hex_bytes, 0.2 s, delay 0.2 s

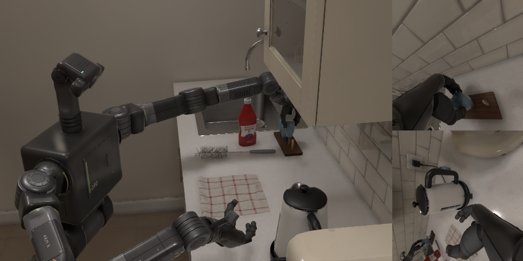R 91 775 1031, 35 0 94, 53 82 -20, 64, tips 15 7 124, 24 86 126, 6 86 126, -10 40 66, -21 39 59. L 352 851 1742, 0 100 0, -89 0 -45, 30, tips 16 -23 124, 24 -68 126, 6 -68 126, -10 -43 56, -22 -42 51. Base. Camera 1875, -2 45 90, 100 4 0

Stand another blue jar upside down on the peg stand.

8008008008008008005588008008008008008008008008008008008008008008008038038DF800800800D6C800800800800800800800800800800800800800800800800800800
